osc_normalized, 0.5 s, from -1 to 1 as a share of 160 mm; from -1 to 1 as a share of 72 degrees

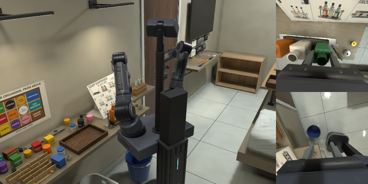R 402 -358 196, 0 1 -100, -97 -23 0, 55. L 428 -24 127, 1 0 -100, 36 -93 0, 49. Base. Camera -1052 829 982, 76 -50 -41, -56 -83 -2

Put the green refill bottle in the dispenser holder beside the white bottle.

[0.000, 0.000, 0.000, 0.000, 0.000, 0.000, 0.00, 0.002, -0.001, -0.027, -0.003, -0.005, 0.000, -0.13, 0.000, 0.000, 0.000]
